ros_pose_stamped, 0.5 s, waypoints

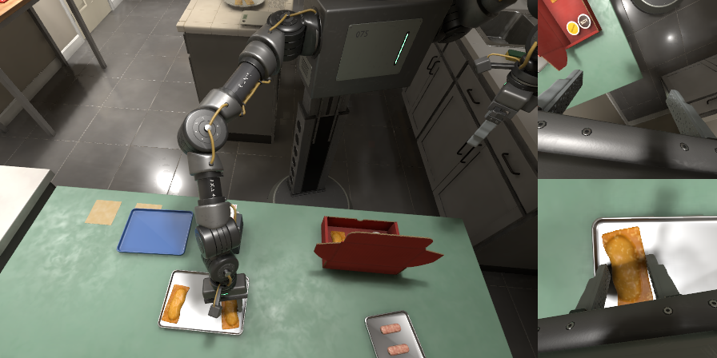R 638 -534 22, 34 -3 -94, -8 -100 0, 48. L 453 129 424, 0 0 -100, -57 82 0, 110. Base. Camera 807 -470 866, -57 14 -81, 21 98 2
right_pose: {position: {x: 0.6379, y: -0.5342, z: 0.0223}, orientation: {x: 0.984, y: -0.040, z: 0.174, w: 0.007}}
right_gripper: {position: 0.0482}
left_pose: {position: {x: 0.4533, y: 0.1293, z: 0.4238}, orientation: {x: 0.301, y: -0.954, z: 0.000, w: 0.001}}
left_gripper: {position: 0.1100}
base: {forward: 0.0000, left: 0.0000, turn_left: 0.000}

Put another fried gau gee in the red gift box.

right_pose: {position: {x: 0.5919, y: -0.4629, z: 0.0823}, orientation: {x: 0.984, y: -0.038, z: 0.174, w: 0.006}}
right_gripper: {position: 0.0470}
left_pose: {position: {x: 0.4537, y: 0.1295, z: 0.4242}, orientation: {x: 0.300, y: -0.954, z: -0.003, w: 0.001}}
